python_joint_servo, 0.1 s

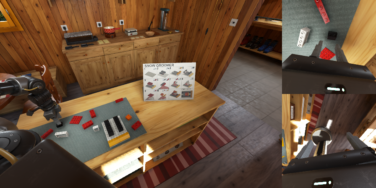R joints 136 41 -119 116 -78 31 159, 459 -305 381, 0 0 -100, 0 -100 0, 110. L joints 71 93 -101 84 -60 5 44, 268 714 67, 0 -1 -100, 61 79 0, 41. Torso joints 787. Base. Head 28 42. Camera 124 40 690, 66 35 -67, 47 -88 0
right.servo_j([2.370, 0.708, -2.083, 2.016, -1.363, 0.546, 2.781])
right.gripper.move(0.110)
left.servo_j([1.240, 1.632, -1.760, 1.461, -1.056, 0.080, 0.765])
left.gripper.move(0.041)
torso.move(0.787)
base.move(0.000, 0.000, 0.000)
head.move(0.488, 0.732)

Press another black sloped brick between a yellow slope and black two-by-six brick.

right.servo_j([2.369, 0.708, -2.084, 2.015, -1.363, 0.546, 2.780])
left.servo_j([1.229, 1.642, -1.765, 1.415, -1.044, 0.103, 0.800])
head.move(0.486, 0.732)
